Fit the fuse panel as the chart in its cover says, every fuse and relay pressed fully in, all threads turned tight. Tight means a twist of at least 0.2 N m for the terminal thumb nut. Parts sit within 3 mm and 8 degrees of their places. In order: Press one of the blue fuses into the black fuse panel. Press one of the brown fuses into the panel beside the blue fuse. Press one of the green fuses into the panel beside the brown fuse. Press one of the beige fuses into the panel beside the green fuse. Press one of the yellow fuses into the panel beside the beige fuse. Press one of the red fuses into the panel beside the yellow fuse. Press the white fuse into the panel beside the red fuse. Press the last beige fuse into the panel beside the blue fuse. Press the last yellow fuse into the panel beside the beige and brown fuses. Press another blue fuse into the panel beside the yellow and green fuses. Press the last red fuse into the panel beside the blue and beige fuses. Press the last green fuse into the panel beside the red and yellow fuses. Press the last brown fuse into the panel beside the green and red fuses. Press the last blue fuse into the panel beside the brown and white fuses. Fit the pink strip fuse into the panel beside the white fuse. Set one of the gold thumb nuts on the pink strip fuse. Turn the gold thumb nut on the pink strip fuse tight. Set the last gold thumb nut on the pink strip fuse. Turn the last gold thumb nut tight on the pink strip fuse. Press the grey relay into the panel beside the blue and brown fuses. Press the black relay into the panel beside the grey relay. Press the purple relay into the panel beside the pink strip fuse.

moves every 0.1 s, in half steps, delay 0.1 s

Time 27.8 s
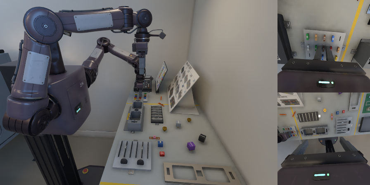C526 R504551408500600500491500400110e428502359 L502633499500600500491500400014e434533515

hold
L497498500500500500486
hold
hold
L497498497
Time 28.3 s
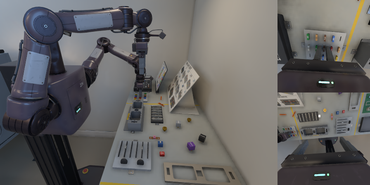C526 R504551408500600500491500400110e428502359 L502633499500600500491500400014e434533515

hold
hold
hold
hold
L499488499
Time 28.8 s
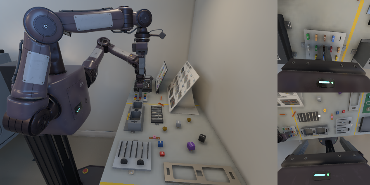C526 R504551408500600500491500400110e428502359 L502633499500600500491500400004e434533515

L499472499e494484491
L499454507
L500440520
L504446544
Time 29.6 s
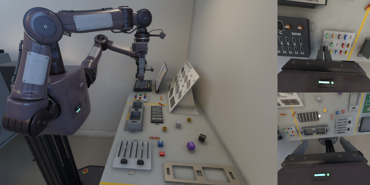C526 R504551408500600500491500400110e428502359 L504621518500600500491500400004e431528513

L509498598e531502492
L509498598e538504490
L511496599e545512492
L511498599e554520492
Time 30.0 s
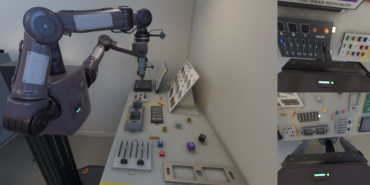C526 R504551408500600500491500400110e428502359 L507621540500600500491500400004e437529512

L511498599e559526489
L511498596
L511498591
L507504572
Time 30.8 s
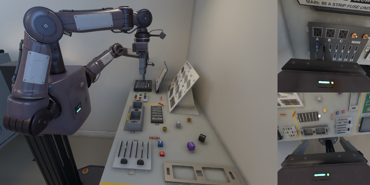C526 R504551408500600500491500400110e428501359 L511624571500600500491500400004e457542509

hold
L497498497
hold
hold
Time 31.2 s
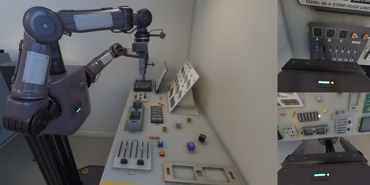C526 R504551408500600500491500400110e428501359 L511624570500600500491500400004e457543509

hold
hold
L494496494
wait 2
L497498497
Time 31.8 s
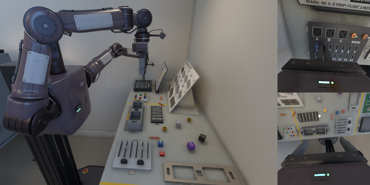C526 R504551408500600500491500400110e428501359 L511624570500600500491500400004e456542509

hold
hold
L497502497
L499506499
L499508499
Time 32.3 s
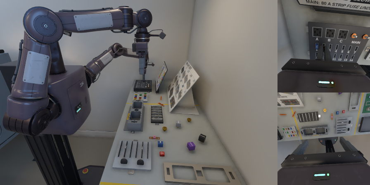C526 R504551408500600500491500400110e428501359 L511625570500600500491500400004e456542510

L497508497
L494514497
L494520497
L496528499
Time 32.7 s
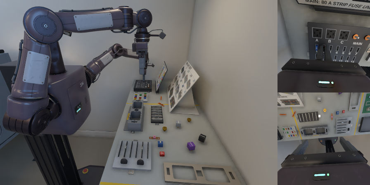C526 R504551408500600500491500400110e428501359 L511627570500600500491500400004e457544510

L497534497
L496530499
hold
hold
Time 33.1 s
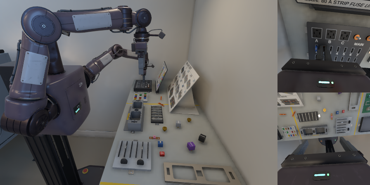C526 R503551407500600500491500400110e429501359 L511628570501600501491502400004e457545510

L496514499499500499500
L497500497501500499510
L497498497
hold
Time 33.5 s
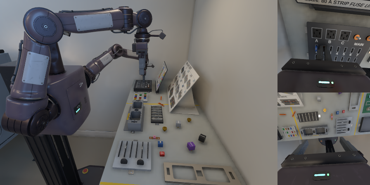C526 R504551408500600500491499400110e429502359 L511628570500600502491502400004e456544510

hold
hold
hold
hold
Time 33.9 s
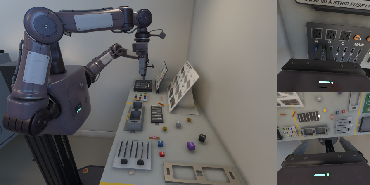C526 R504551408500600500491500400110e428501359 L511628570501600502491502400014e456544511

L496496496
hold
hold
hold
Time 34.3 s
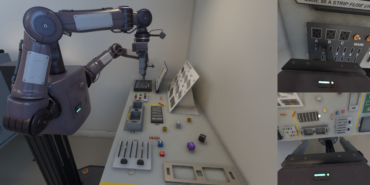C526 R504551408500600500491500400110e428501359 L511628570501600502491502400014e455543511

L497480494
L497464486
L499468453
L498482421
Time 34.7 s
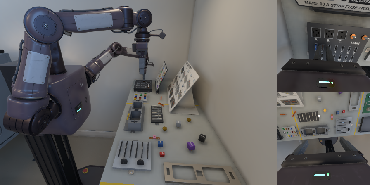C526 R504551408500600500491500400110e428501359 L511624568501600502491502400014e455541510

L498490401499500501500
L499496394
L498500393
L499500394497500500500e475484500
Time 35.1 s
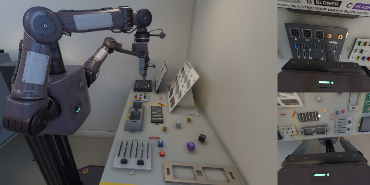C526 R504551408500600500491500400110e428501359 L512622547501600501491502400014e445533511

L499498394
L499498394
L498498395
L499502402
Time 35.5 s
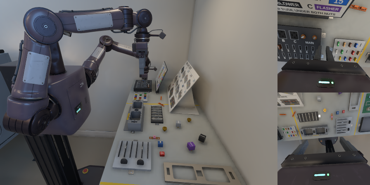C526 R504551408500600500491500400110e428502359 L512623524501600501491501400014e439530511

L499520431
L497538463
L497544486
L499538496497500500500
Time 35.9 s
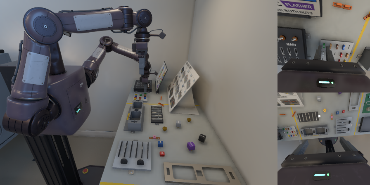C526 R504551408500600500491500400110e428502359 L512628511500600500491501400014e440531512

L496520499
hold
hold
hold
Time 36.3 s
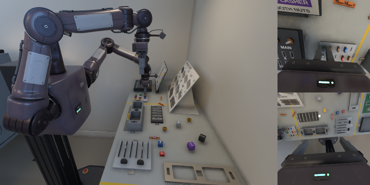C526 R504551408500600500491500400110e428502359 L512632511500600499491499400014e441534513

hold
hold
L500500500
L500500500
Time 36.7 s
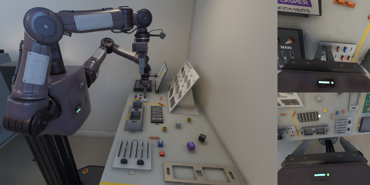C526 R504551408500600500491500400110e428502359 L512632511500600499491499400014e441534513

hold
hold
L497498500500500500486
hold
hold
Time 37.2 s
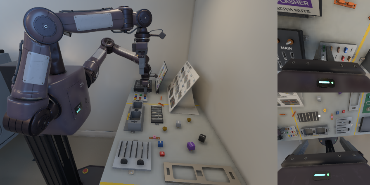C526 R504551408500600500491500400110e428502359 L512633511500600499491499400014e442534513

hold
hold
hold
L497488497
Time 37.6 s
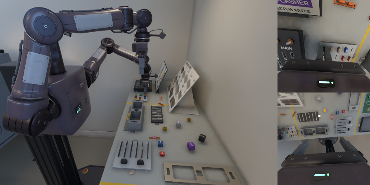C526 R504551408500600500491500400110e428502359 L512633511500600499491499400004e442534513

L497470497
L497452508
L497438525
L496448552
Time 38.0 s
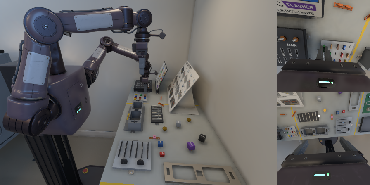C526 R504551408500600500491500400110e428502359 L512626513500600499491499400004e440532512

L494474582
L494494599e516500493
L497498605503500500500
L495498603
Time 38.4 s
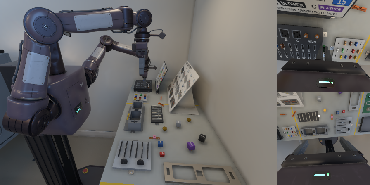C526 R504551408500600500491500400110e428502359 L511621532500600499491499400004e440530511

L494498602
L492498600
L494498599
L494506579
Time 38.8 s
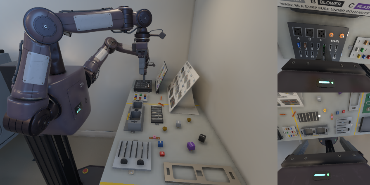C526 R504551408500600500491500400110e428502359 L511621557500600500491500400004e449535509

L496518547
L497520520
hold
hold
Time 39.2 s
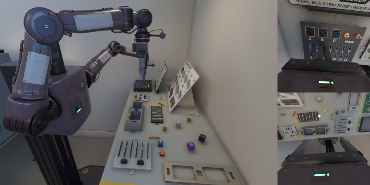C526 R504551408500600500491500400110e428502359 L510624564500600500491500400004e453539510

hold
hold
hold
hold
hold
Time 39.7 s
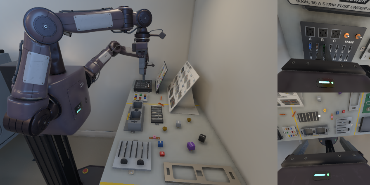C526 R504551408500600500491500400110e428502359 L511624564500600500491500400004e453539510

L496496496
hold
L496498496
hold
L497498497
L497498497
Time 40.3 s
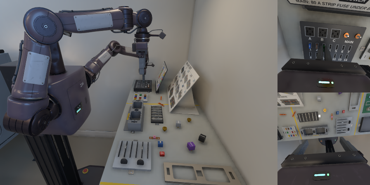C526 R504551408500600500491500400110e428502359 L510624564500600500491500400004e452539510

L497502497
L496508499
L496508499
L497508497
L497512497
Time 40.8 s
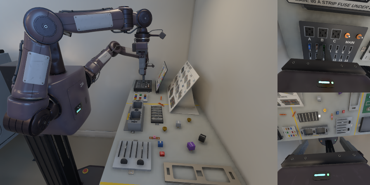C526 R504551408500600500491500400110e428502359 L510626564500600500491500400004e452540511

L494520497
L494530497
L496532499
L496530499
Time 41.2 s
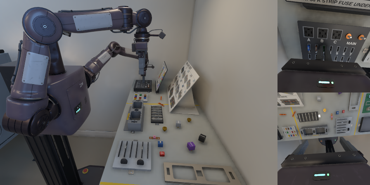C526 R503551408500600500491500400110e428502359 L510628564500600501491501400005e452541511

hold
hold
hold
L496514499499500499500
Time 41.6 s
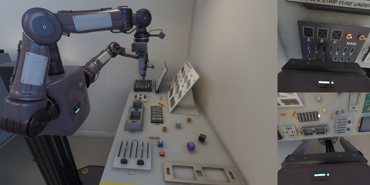C526 R503551408500600500491500400110e429502360 L510628564500600501491501400004e453541511

L497500497500500500510
L497498497
hold
hold
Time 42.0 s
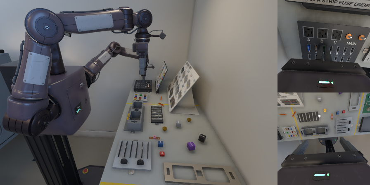C526 R504551408500600500491499400110e429502359 L510628564500600501491501400004e452540511

hold
hold
hold
hold
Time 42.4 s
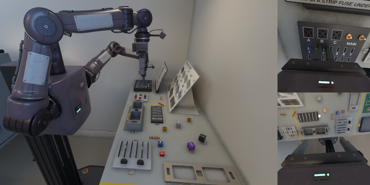C526 R504551408500600500491500400110e428502359 L510628564500600501491501400014e452540511

hold
L497480494
L497464486
L499468453
L498484421
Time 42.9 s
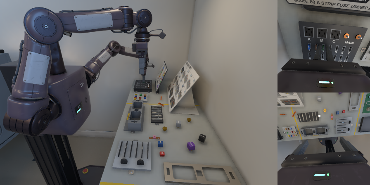C526 R504551408500600500491500400110e428502359 L510624562500600501491501400014e449536511

L498492401
L499496394e469478503
L499498394e477482500
L499500394
